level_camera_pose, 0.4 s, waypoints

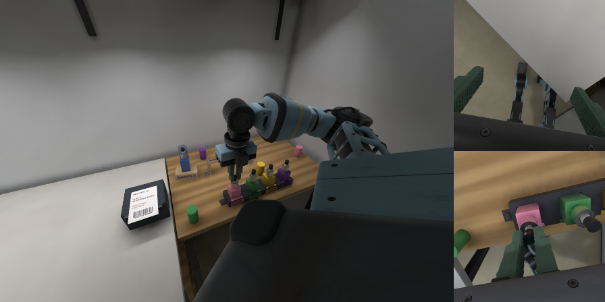R 26 347 361, -1 100 1, 92 1 39, 14. L -330 188 -35, 0 100 0, 54 0 84, 110. Head -57 34. Camera 461, 0 56 83, 100 0 0
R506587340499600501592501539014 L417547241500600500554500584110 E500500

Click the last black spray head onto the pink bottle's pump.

R507587340499600501592501539027
